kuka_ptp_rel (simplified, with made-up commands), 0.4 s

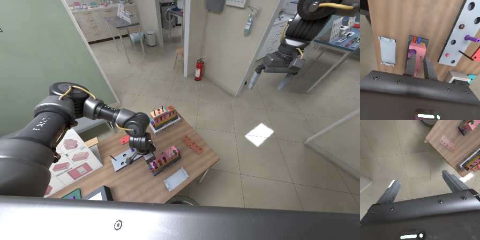R joints 126 34 -121 87 -84 30 136, 560 -338 1315, 0 0 -100, 0 100 0, 110. L joints 80 24 -118 119 -66 -24 130, 368 181 958, 0 0 -100, 80 61 0, 21. Torso joints 930. Base. Camera 126 2 1620, 62 3 -78, 4 -100 0

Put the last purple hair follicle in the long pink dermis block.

R: PTP_REL {A1 -0.03, A2 0.21, A3 -0.06, A4 0.04, A5 0.06, A6 -0.06, A7 -0.14}
L: PTP_REL {A1 1.42, A2 10.74, A3 -1.57, A4 -8.13, A5 5.70, A6 4.80, A7 -19.15}
L: GRIP(23.9)
